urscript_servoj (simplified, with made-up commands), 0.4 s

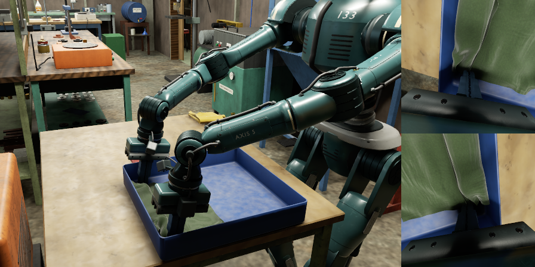R joints 65 7 -74 42 57 -72 -51, 624 -105 19, 18 -2 -98, 98 -6 18, 2. L joints 75 11 -101 37 87 -60 -66, 645 161 19, 19 -1 -98, -98 8 -19, 2. Torso joints 438. Base. Camera 891 757 518, -43 -83 -37, -89 45 2
right: servoj([1.1294, 0.1290, -1.2897, 0.7377, 0.9948, -1.2480, -0.8949])
right: rq_move(251)
left: servoj([1.3009, 0.2000, -1.7620, 0.6470, 1.5129, -1.0391, -1.1493])
left: rq_move(251)
set_torso([0.438])
set_base([0.000, 0.000, 0.0000])

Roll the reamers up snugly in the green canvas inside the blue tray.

right: servoj([1.1321, 0.1227, -1.2873, 0.7190, 1.0020, -1.2692, -0.9076])
right: rq_move(248)
left: servoj([1.3013, 0.1948, -1.7585, 0.6325, 1.5190, -1.0659, -1.1582])
left: rq_move(248)
set_base([0.000, 0.000, 0.0002])
